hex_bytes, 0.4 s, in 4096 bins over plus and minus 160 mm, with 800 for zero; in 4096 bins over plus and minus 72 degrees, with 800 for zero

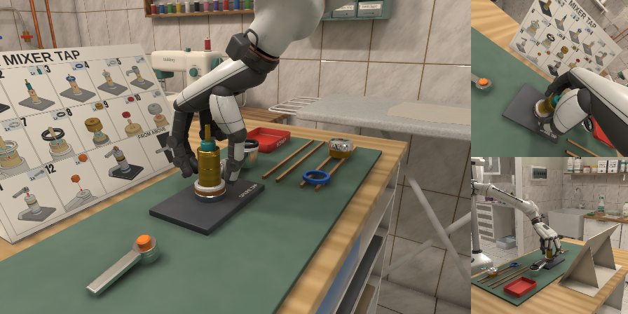R -47 223 540, 1 100 -1, -84 1 54, 60, tips 21 26 177, 34 107 178, 9 107 178, -14 57 93, -31 55 85. Camera 296, -1 35 94, 100 2 0

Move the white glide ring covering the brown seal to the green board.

8028038B58008008008F4800800800800800800800800800800800800800800800
